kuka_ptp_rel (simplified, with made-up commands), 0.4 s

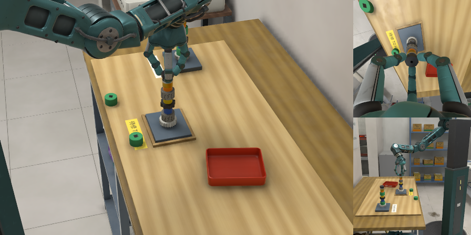R joints -82 48 49 39 -110 77, 89 519 194, 0 0 -100, 97 25 0, 28, tips 0 -23 152, 19 11 152, -19 11 152. Torso joints 817. Base. Camera 878 -333 962, -52 59 -62, 75 67 0

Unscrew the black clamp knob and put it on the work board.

PTP_REL {A1 0.08, A2 0.20, A3 -0.50, A4 -0.03, A5 0.16, A6 -0.24}
GRIP(31.7)
SET_thumb({thumb_x 0.0, thumb_y -1.8, thumb_z 0.1})
SET_index({index_x 1.7, index_y 1.4, index_z 0.4})
SET_middle({middle_x -1.0, middle_y 1.6, middle_z 0.3})
